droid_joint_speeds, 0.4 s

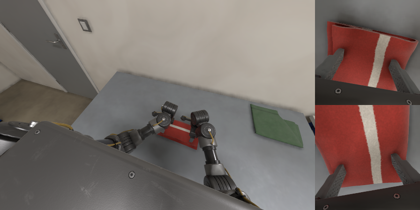R joints 14 -6 -21 87 -10 -106 -58, 463 -98 824, -4 -7 -100, 100 -1 -4, 86. L joints 18 -1 -39 86 32 -107 96, 459 94 825, -4 7 -100, 100 -1 -4, 86. Torso joints 867. Base. Head 20 54. Camera 118 25 1553, 55 20 -81, 34 -94 0

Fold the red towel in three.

[0.01, -0.02, 0.01, 0.08, 0.00, -0.09, -0.01, 0.22, 0.03, 0.03, -0.03, 0.08, 0.00, -0.09, 0.03, 0.22, 0.000, 0.000, 0.000, 0.000, 0.00, 0.00]
